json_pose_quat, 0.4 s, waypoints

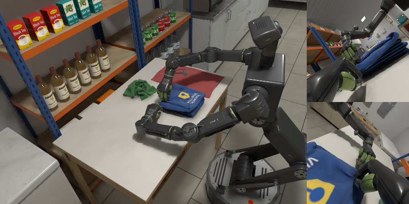R 544 33 902, 0 0 -100, 21 98 0, 0, tips 18 46 121, 22 59 126, 4 56 124, -13 52 122, -28 54 110. L 563 117 860, -1 -71 -71, 3 71 -71, 3, tips 15 -38 125, 21 -56 126, 4 -56 126, -13 -57 122, -28 -58 109. Base. Camera 79 1121 1872, 35 -68 -64, -92 -39 -10
{"right": {"position": [0.544, 0.033, 0.902], "rotation": [0.002, -0.106, -0.994, 0.001], "gripper": 0.000, "thumb": [0.018, 0.046, 0.121], "index": [0.022, 0.059, 0.126], "middle": [0.004, 0.056, 0.124], "ring": [-0.013, 0.052, 0.122], "little": [-0.028, 0.054, 0.110]}, "left": {"position": [0.563, 0.117, 0.860], "rotation": [0.001, 0.015, 0.923, -0.383], "gripper": 0.003, "thumb": [0.015, -0.038, 0.125], "index": [0.021, -0.056, 0.126], "middle": [0.004, -0.056, 0.126], "ring": [-0.013, -0.057, 0.122], "little": [-0.028, -0.058, 0.109]}, "base": [0.000, 0.000, 0.000]}

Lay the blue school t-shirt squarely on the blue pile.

{"right": {"position": [0.540, 0.033, 0.914], "rotation": [0.003, -0.105, -0.994, 0.001], "thumb": [0.019, 0.070, 0.108], "index": [0.019, 0.040, 0.117], "middle": [0.005, 0.048, 0.121], "ring": [-0.013, 0.051, 0.122]}, "left": {"gripper": 0.002, "index": [0.021, -0.055, 0.126], "middle": [0.004, -0.056, 0.125], "ring": [-0.013, -0.056, 0.122], "little": [-0.028, -0.059, 0.109]}}
